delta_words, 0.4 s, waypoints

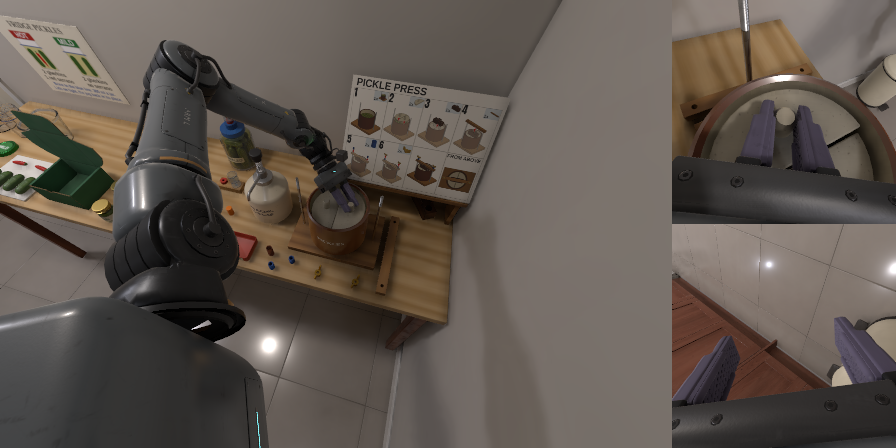R -145 953 -278, -64 77 -7, 76 64 11, 94. L 42 649 484, 53 58 -62, -76 1 -65, 21. Base. Head 75 57. Camera 1611, 0 84 54, 100 0 0

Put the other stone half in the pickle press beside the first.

R right 0 L down 9 tipaway 0 close 21 B500500500 E499500
